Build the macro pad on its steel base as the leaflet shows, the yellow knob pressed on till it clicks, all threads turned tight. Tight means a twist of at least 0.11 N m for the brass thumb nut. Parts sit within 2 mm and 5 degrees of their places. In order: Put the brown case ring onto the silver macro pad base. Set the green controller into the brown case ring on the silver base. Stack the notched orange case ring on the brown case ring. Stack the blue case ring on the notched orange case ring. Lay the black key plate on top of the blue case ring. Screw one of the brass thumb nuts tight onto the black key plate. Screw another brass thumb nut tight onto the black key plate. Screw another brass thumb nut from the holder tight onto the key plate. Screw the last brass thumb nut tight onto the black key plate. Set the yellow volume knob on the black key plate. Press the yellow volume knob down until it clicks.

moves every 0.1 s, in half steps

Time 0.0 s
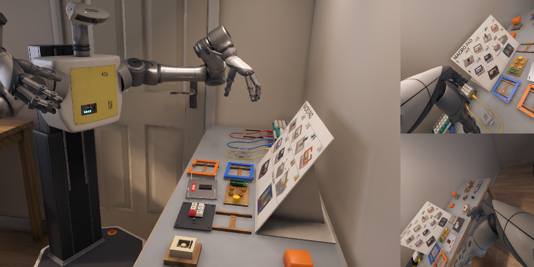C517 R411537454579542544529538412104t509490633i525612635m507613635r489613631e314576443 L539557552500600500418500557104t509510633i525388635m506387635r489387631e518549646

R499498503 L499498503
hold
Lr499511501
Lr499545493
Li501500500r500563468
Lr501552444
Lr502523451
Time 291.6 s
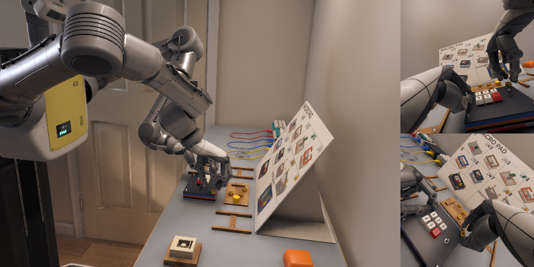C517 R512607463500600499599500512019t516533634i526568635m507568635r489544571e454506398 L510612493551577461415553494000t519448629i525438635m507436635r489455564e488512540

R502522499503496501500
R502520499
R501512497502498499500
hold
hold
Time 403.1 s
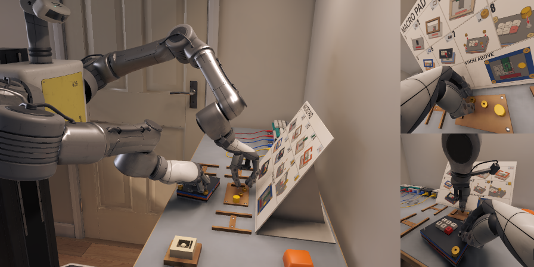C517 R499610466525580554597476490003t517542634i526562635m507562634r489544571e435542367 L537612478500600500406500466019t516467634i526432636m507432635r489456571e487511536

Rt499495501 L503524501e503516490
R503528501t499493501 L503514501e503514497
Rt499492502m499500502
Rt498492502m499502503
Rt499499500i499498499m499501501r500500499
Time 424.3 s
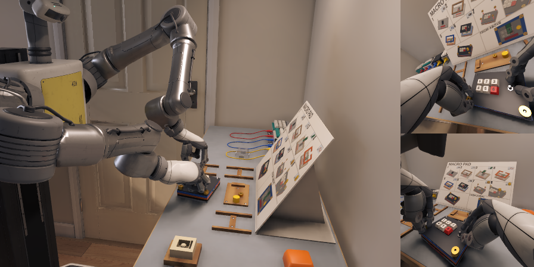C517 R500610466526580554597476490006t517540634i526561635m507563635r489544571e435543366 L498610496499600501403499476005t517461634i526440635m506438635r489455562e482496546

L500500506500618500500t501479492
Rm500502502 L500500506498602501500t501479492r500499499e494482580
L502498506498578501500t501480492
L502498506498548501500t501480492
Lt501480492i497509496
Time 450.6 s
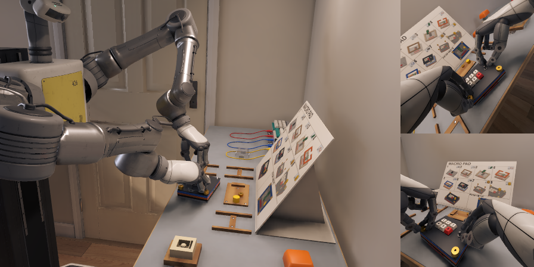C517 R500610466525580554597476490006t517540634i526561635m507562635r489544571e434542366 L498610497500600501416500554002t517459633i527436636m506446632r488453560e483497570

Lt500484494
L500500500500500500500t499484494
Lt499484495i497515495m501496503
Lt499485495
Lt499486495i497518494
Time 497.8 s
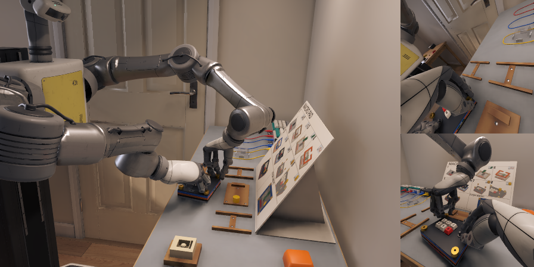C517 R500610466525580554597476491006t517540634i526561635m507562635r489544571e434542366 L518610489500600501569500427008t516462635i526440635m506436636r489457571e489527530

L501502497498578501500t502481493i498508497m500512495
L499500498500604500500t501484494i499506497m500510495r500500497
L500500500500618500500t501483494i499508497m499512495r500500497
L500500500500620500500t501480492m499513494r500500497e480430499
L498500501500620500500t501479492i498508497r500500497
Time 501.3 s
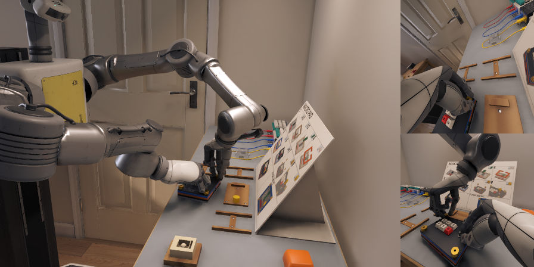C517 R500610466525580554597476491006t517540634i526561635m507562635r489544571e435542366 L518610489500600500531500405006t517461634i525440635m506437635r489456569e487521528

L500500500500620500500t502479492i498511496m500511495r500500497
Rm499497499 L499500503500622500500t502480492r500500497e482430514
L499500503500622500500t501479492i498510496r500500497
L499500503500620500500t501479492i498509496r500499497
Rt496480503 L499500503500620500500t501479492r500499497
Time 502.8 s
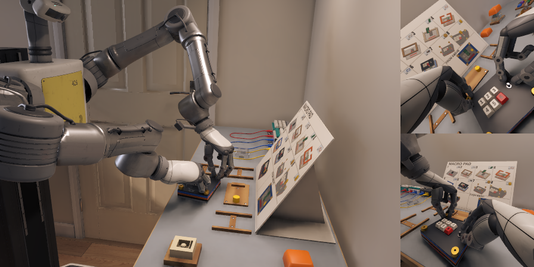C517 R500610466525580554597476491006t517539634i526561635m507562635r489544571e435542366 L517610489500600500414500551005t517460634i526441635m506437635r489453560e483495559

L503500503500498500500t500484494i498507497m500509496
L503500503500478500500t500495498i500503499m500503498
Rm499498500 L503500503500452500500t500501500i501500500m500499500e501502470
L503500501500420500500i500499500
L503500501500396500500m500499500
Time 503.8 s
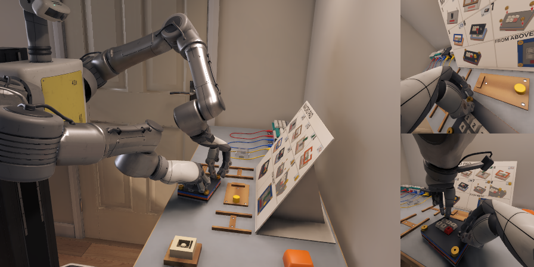C517 R500610466525580554597476491005t517541634i526561635m507562636r489544571e435542366 L518610489501600499432500427015t516465633i526436634m506433635r489453560e484504534

L504502500501382502500i500498501r500502504
Rt496480503 L503504501500382500500i500498501r500503507
L503504501500382500500i499500501m501502500r500503510
L503504503498382501500t501496501i499505500m501505500
L505502502498386501500m500505500
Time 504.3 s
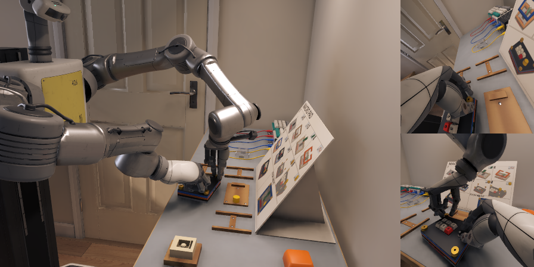C517 R500610466525580554597476491005t517541634i526561635m507562636r489544571e435542366 L518610489501600500529500404014t516465634i526435636m507435636r489457570e488521528

L503502503498404501500t501495500i500506499m500506499
L503502503498434501500t500499499i500504500m500501499e510532515
Rt496479502m498497499 L503502501498486501500t501491497i499504498m500505497r500500499
L503502501500534500500t502482494i498506497m499509496r500500497
L502502499500578500500t502476491i498509496m499513494
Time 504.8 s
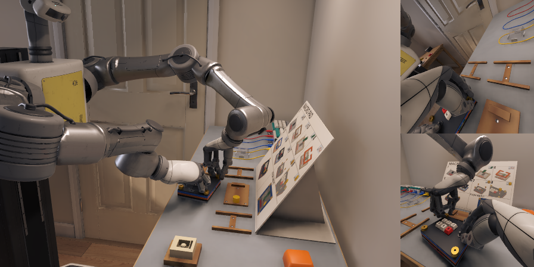C517 R500610466525580554597476491006t517539634i526561635m507562635r489544571e434542366 L518610489500600500562500421007t517461634i525440635m507437635r489456570e489527530

Rm499498499 L499500498500604500500t502478492r500500497
L500500500500618500500t502479492r500500497
L498500501500618500500t502479492r500500497e481430501
Rm499498500 L498500501500618500500t502479492r500500497
Rt497481504 L499500503500618500500t502479492r500499497
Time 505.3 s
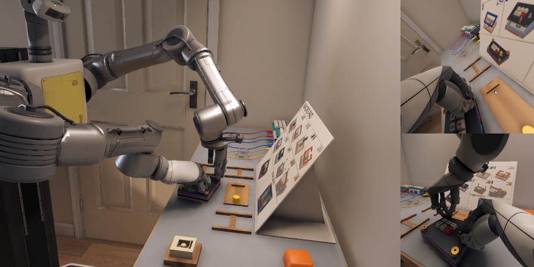C517 R500610466525580554597476491006t517539633i526561635m507562635r489544571e435543366 L518610489500600500468500405005t517461634i526441635m507437635r489456565e485511529

L499500503500618500500t502478492r500499497
L499500503500618500500t502478492r500499497
L500500504500618500500t501478492r500499498e493452563
L500500504498618501500t501479492
L500500504498618501500t501478492r499498499
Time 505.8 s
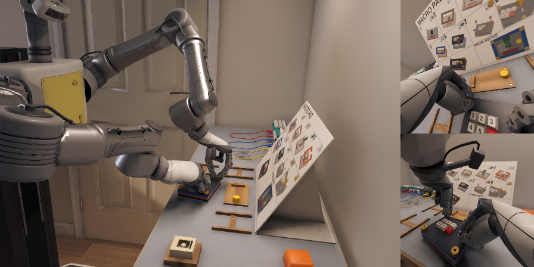C517 R500610466525580554597476491006t517540634i526561635m507562635r489544571e435542366 L517610488500600500402500480005t517461634i526441635m507437635r489455561e483498543

L500500506498614501500t501479492e503484592
L500500506497594499500t501479492
Rm499498500 L502500506497564499500t501484494i498506497m499509496
L502500504498514501500t500495498i499502499m500503499
L503500503499464503500t500501500i500501500m501500500
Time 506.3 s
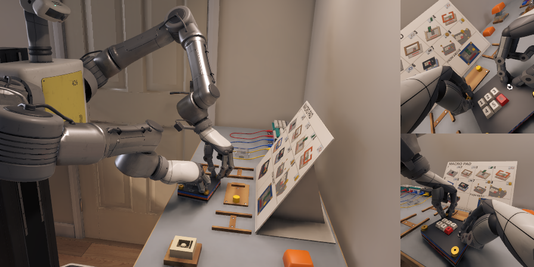C517 R500610466525580554597476491006t517540634i526561635m507562635r489544571e434542366 L517610489500600500411500546006t517460634i526439635m506437636r488453560e483496558

L504500500499420503500i500501500m501500500e502508445
L504500500500394500500t500501500i500500499m500500499
L503502501502382499500m499500499
L503502501502380499500t500502500i500497500m499497500
L502502499500380500500t500503499i499497500m500497500e503542421
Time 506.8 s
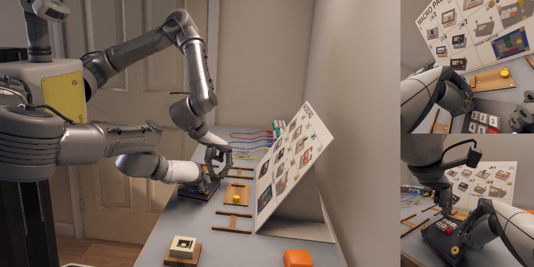C517 R500610466525580554597476491006t517540634i526561635m507562635r489544571e435542366 L518610489500600499408500461012t516464634i526438635m507435635r488453560e484500541

L504502498500382500500i499497500m500498500
L504502498501382502500t500501500i500499500
L504502500501382502500i500498500r501502505
L503502501500382500500r501501505
L503502503500382500500t500499500i500500501m500502500r501503510
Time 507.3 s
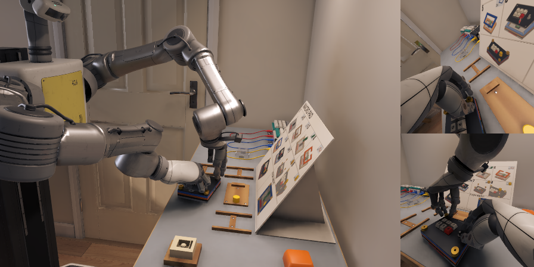C517 R500610466525580554597476491006t517540634i526561635m507562635r489544571e435542366 L518610489501600500487500401017t516466634i525434635m507433635r489455564e486514529

L503502503500382500500t501496500i500503501m500505500r500502507e517572493
L505502502498384501500i500504500
L505502502498404501500t501496500i500506500m500505500
L504502505498434501500t501496501i500506500m500500499
L503502503498486501500t500497499i500502499m500503498
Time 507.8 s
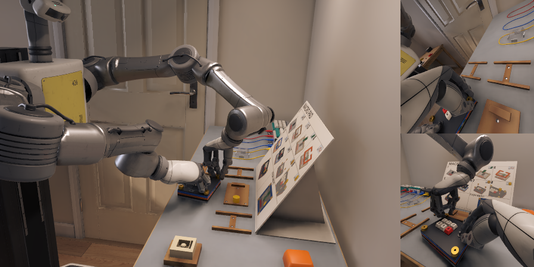C517 R500610466525580554597476491006t517540634i526561635m507562635r489544571e435542366 L518610489500600501568500427009t516463635i526439636m507436636r489457571e490528531

L503504501498534501500t501488496i499504498m500507497r500500498
L501502497500578500500t502484493i498504497m500509496r500500497e484462476
L499500498500604500500t501486495i498505498r500500497
L500500500500616500500t501484494i499506497m499510496r500500497
L498500501500618500500t501482494i499508497m499511496r500500497
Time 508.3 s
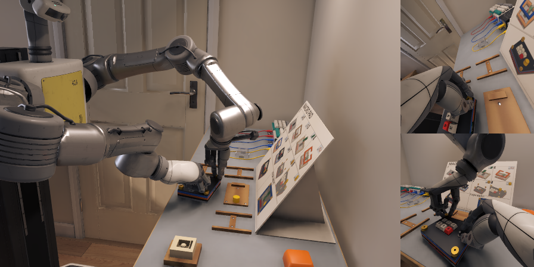C517 R500610466525580554597476491006t517540634i526561635m507562635r489544571e435542366 L518610489500600500511500401006t517461634i525440635m507437635r489457567e487519528

L499500503500620500500t502480492i498508497m499511495r500500497e482428514
L499498503500620500500t502480492r500499497
L499498503500618500500t501480492i498507497r500499497
L499500503499618498500t501480492r500499497
L500500504499618498500t501480492i499508497
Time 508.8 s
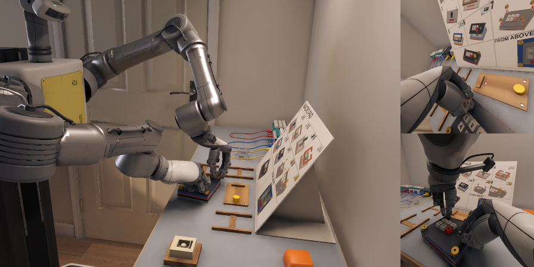C517 R500610466525580554597476491006t517540634i526561635m507562635r489544571e435542366 L518610488500600500419500441006t517461634i525440634m506438635r489456562e484502536

L498498505500620500500t501480492r500499498
L500498506500620500500t501480492e500470591
L500500506498616501500t501481492r500498499
L500498506498596501500t501481492
L502498506498570501500t500481493
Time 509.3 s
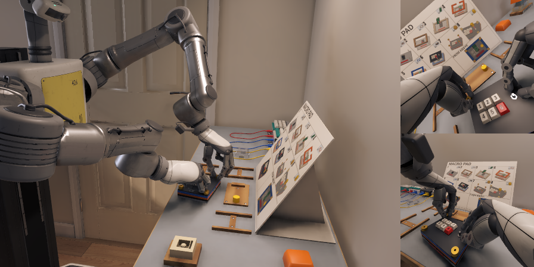C517 R500610466525580554597476491006t517540634i526561635m507562635r489544571e435542366 L517610489500600501407500536005t517460633i526440635m506437635r489453560e484496556

L504498505498538501500t500482493m500511495
Lt500482493
Lt500481493
L503500503t500481493
L501500502500500500500t500481493
Lt500481493
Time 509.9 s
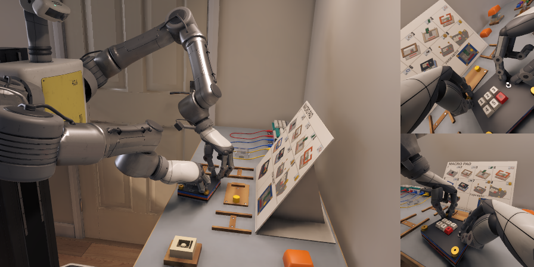C517 R500610466525580554597476491006t517540634i526561635m507562635r489544571e435542366 L517610489500600500414500552005t517460633i526440635m506437635r489453560e484496560

Lt500482493
Lt500482493
L501500502500500500500t499482493
Lt499482493
Lt499482493
Lt499482493
Lt499483493
L503500501498484501500t499492497i499504499m500505498
L503500503498460501500t500501500i500499500m500501500
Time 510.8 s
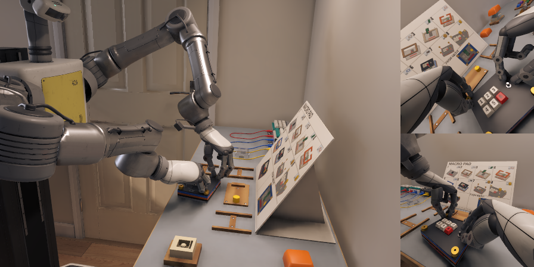C517 R500610466525580554597476491006t517540634i526561635m507562635r489544571e435542366 L517610489500600500413500549006t517460633i526440635m506437635r489453560e484497560

L503500503500430500500m500499500e502506456
L503500501501404502500m500499500
L504500498500388500500t500500499i500500499m500499500e500516409
L504502498502382499500i500499500m500498500
L504500498502382499500t500501500i500498500
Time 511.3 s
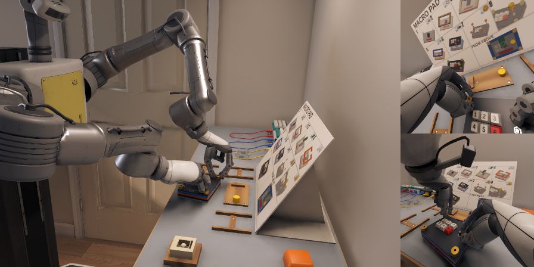C517 R500610466525580554597476491006t517540634i526561635m507562635r489544571e435542366 L518610489500600499405500469011t516464633i526437635m506435635r489453560e484500543

L502502499501382502500m500498500
L502502499501380502500e505554438
L503504501501382502500
L504502500500382500500
L504502500500382500500i499499501r500501502
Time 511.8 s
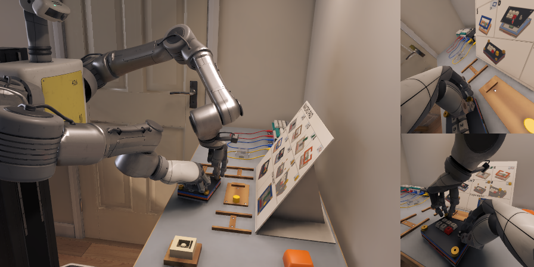C517 R500610466525580554597476491006t517540634i526561635m507562635r489544571e435542366 L518610489501600500469500405014t516465634i526436635m506433635r489453560e486513530

L504502500501382502500t500501501i499502501m501504500r500503511
L503504503499382503500i499505500m501505500
L503504503498398501500i500506500m501505500
Rm499499500 L503504503498420501500t500498499i500502499m500501499
L503502501500464500500t501492498i499503499m500503498r500500499
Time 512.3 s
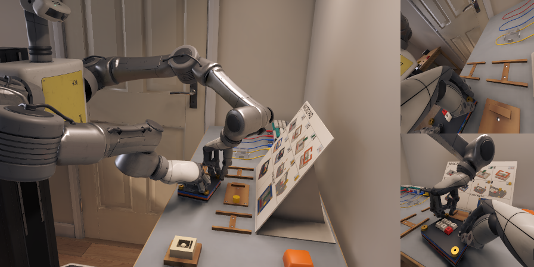C517 R500610466525580554597476491006t517540634i526561635m507562635r489544571e435542366 L518610489500600500566500425011t516465635i526439636m507437636r489456571e490529531

L503502501500514500500t502484495i498506497m500507496r500500497
L500502500498562501500t502478492i498510496m499511495r500500497e489468483
L500500500498596501500t501487495i499507497m499508496r500500497
L499500498500614500500t501486495r500500497
Rt496480503 L497500499500620500500t501484494i498507497m500508496r500500497
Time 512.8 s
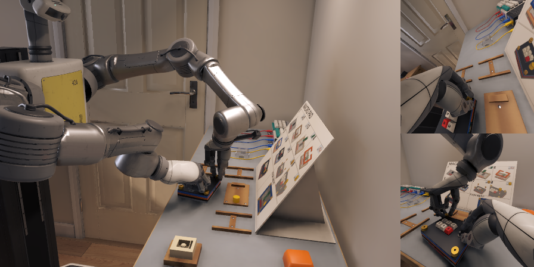C517 R500610466525580554597476491006t517540634i526561635m507562635r489544571e435542366 L518610489500600500519500402006t517461633i525441635m506438635r489456567e488521529

L498500501500620500500t501481493i498508497m500509496r500500497
L498500501500620500500t501481493i498509496r500499497e484430524
L499500503500620500500t501481493r500499497
L497498503500620500500t501481493r500499497
L497498503500620500500t501480493i498508497r500499498
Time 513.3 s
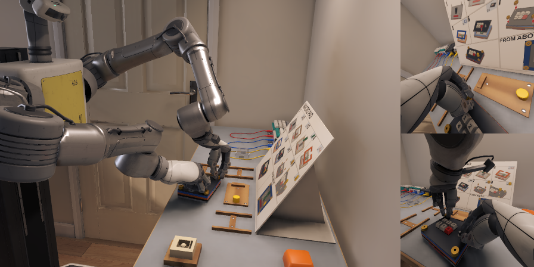C517 R500610466525580554597476491006t517540634i526561635m507562635r489544571e435542366 L518610488500600500425500434006t517461633i525441634m506438634r489455562e485504536

L500500504500620500500t501480493e498458574
L500500504500620500500t501481493i498509497r500499499
L500500506498620501500t501481493
L500500506498606501500t501481493e501490588
L500500506497582499500t500482493
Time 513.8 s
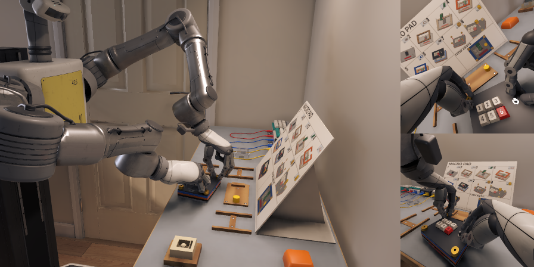C517 R500610466525580554597476491006t517540634i526561635m507562635r489544571e435542366 L517610489499600500404499530006t517461633i525440635m506438635r489454560e484498556

L502500504499538498500t500491497i499504498m500504498
Rt496479503 L502500504498488501500t500501500i500501500m500501500
L503500501499438503500i499500500m500499500e501504461
L503500501500404500500t500501500i499500500
Rm499498501 L503500501502388499500i500500499m500499500
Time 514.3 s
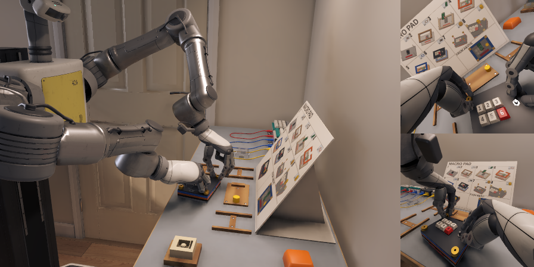C517 R500610466525580554597476491006t517540634i526561635m507562635r489544571e435542366 L517610489499600499401499510010t516463634i525439636m506436635r489454560e484498553

L503502501502382499500t500501500i500499500m500499500e500526409
L503502501500380500500t500502499i500498499m500498499
L502502499502380499500
L502502499501382502500m500499500
Rm499500500 L504502498501384502500
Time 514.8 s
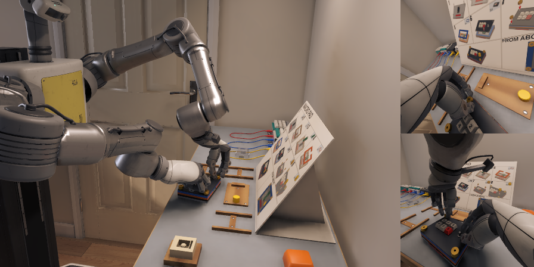C517 R500610466525580554597476491006t517539634i526561635m507561635r489544571e435542367 L518610489501600499441500419014t516465633i525436635m506434634r489454560e485508534

Rt497481503 L504502500500382500500t500499501i500498501r500501503
L503502501500382500500t499504502m501499501r500502509
L503502503500382500500t500500501i500502500m501502500r500503511e514570488
L503502503498382501500t501496500i500505500m500504500
L506502504498396501500t501494500m500505500r500500503
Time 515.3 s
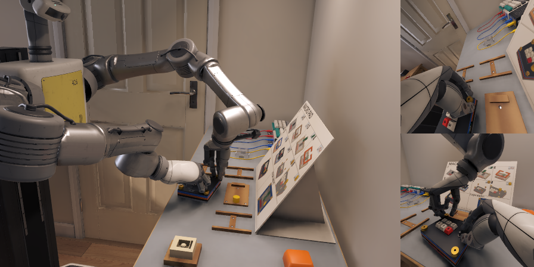C517 R500610466525580554597476491006t517540634i526561635m507562635r489544571e435542366 L518610489501600500541500409013t516466634i526437635m507435635r489457571e489524529

L504504505498420501500t501495500i500499500m500505500
L503504503498464501500t500501500i500501500m500501500
Rm499500501 L503502501500514500500t501492497i499505498m500505497r500500499
L502502499500562500500t502483494i498510497m499509495r500500497
L500502500500596500500t502478492i498511496m499511495e485452478
